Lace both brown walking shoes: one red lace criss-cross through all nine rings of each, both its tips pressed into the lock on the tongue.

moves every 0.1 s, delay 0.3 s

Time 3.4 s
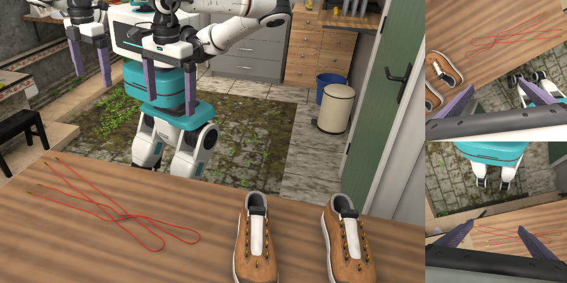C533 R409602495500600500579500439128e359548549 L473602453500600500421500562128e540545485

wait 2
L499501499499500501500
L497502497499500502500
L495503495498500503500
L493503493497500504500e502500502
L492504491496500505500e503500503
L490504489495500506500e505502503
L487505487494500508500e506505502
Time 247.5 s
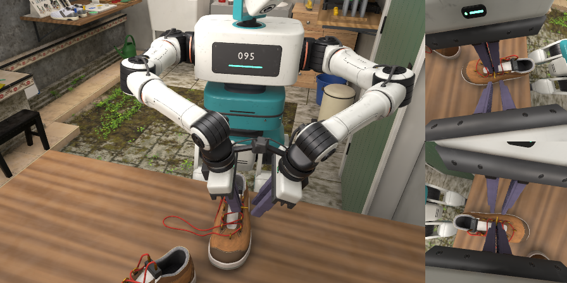C533 R515647405527594520487524404004e454580451 L527647404470592527513476596025e606579435

R478504508499502491500 L485498507498503490500
R480504507499502492500 L487499506498502491500
R485506506500502493500e477507515 L488501505499501492500
R491506505500501495500e487504508 L491502504499501495500
R497507504 L494503502500501498500
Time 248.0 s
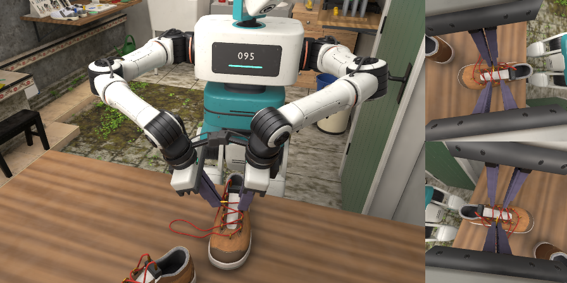C533 R504648410544588516488524404004e431585459 L520645407490596525513476596025e589573433

R500505503 L498503501
L499501500
hold
hold
hold
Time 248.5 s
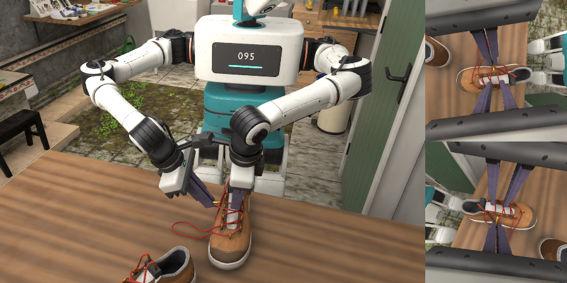C533 R500651412549586515488524404004e424588463 L516646409497597525513476596025e580573434

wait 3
R502502500 L498501501500500500485
R503504500 L497502501
R503506500500501500500 L496503501
R503506499 L496503500
R503505499 L497502500
R502503499 L498501500
R504502499 L498504501
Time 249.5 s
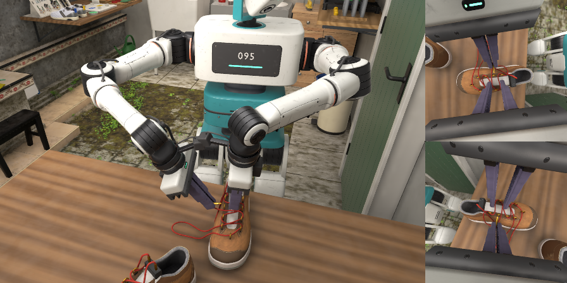C533 R501652412549586515487524404004e425588463 L515647409496597525513476596025e579574434

R506500499 L498507501
R508499499 L498509501
R508499498 L498509501
R507499499 L498507501
R504499499 L499505501
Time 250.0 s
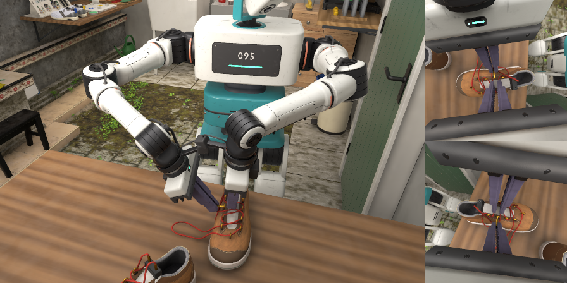C533 R503654411549586515487524404004e426589462 L514649409496597525513476596009e578575434

R502500500500501500500
R501500500
hold
hold
L500500500500500500495
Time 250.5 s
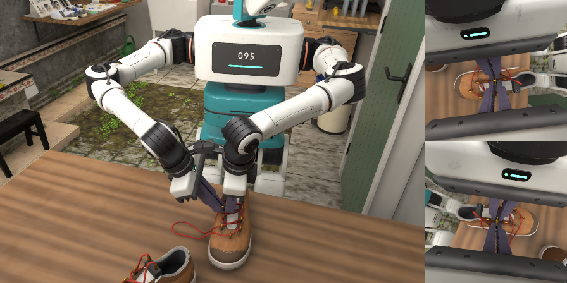C533 R506654411549586515486524404004e428589461 L513652410496597525513476596009e578576434

L500500500500500500495
L500500500500500500495
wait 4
L500500500500501500490
hold
L500500500500500500500
hold
